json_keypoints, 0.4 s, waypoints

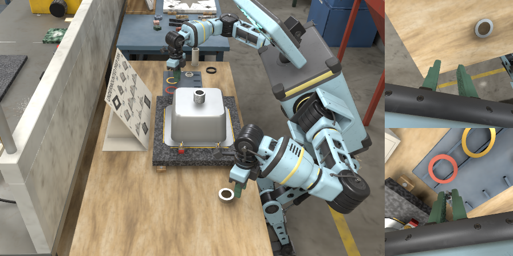R 565 -331 90, -6 3 -100, -48 -88 0, 13. L 371 486 190, 0 0 -100, -53 -85 0, 31. Base. Camera 580 1259 1076, -5 -77 -63, -100 4 3
{"right": {"points": [572.3, -334.3, 209.7, 572.8, -316.6, 89.9, 557.2, -345.2, 90.0]}, "left": {"points": [370.7, 486.0, 309.6, 357.6, 464.1, 189.6, 384.5, 507.5, 189.6]}, "base": [0.0, 0.0, 0.000]}

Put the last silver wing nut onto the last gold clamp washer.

{"right": {"points": [559.2, -257.0, 226.4, 565.7, -246.6, 106.6, 546.5, -253.4, 106.6]}, "left": {"points": [370.6, 485.8, 310.3, 357.5, 463.9, 190.3, 384.4, 507.3, 190.3]}}
